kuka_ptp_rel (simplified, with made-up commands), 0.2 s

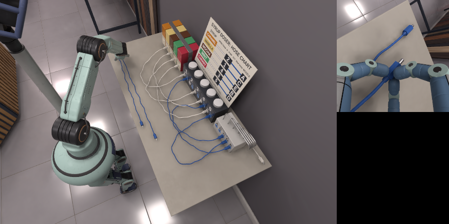R joints -53 54 82 -108 -21 137, 350 635 56, 1 66 -75, 86 37 34, 11, tips 0 -16 132, 8 5 130, -12 9 133. Torso joints 316. Base. Camera 247 -498 1086, 19 45 -87, 92 -40 -1

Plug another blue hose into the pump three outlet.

PTP_REL {A1 2.06, A2 -2.53, A3 3.17, A4 3.09, A5 -0.92, A6 -3.69}
GRIP(0.0)
SET_thumb({thumb_x 0.0, thumb_y 1.0, thumb_z -0.4})
SET_index({index_x -1.1, index_y -1.3, index_z -1.4})
SET_middle({middle_x 1.2, middle_y -0.3, middle_z -0.8})
